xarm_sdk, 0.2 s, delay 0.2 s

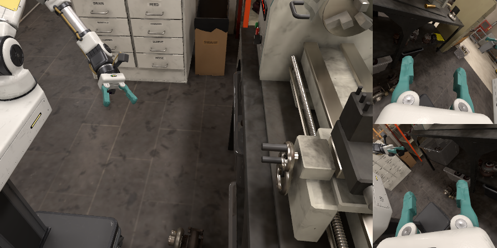R 309 -322 1066, 48 78 -39, 80 -58 -17, 72. L 373 188 1008, 53 -80 -29, -72 -60 35, 72. Camera 655 -459 1571, -10 71 -70, 99 11 -3
right.set_servo_cartesian([309.2, -322.3, 1065.8, -156.9, -64.9, 33.1])
right.set_gripper_position(850)
left.set_servo_cartesian([372.9, 187.5, 1007.7, 129.7, -62.9, -3.1])
left.set_gripper_position(850)

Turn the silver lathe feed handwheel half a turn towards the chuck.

right.set_servo_cartesian([309.6, -322.4, 1027.4, -156.9, -64.9, 33.1])
left.set_servo_cartesian([373.1, 187.6, 970.3, 129.7, -62.9, -3.1])
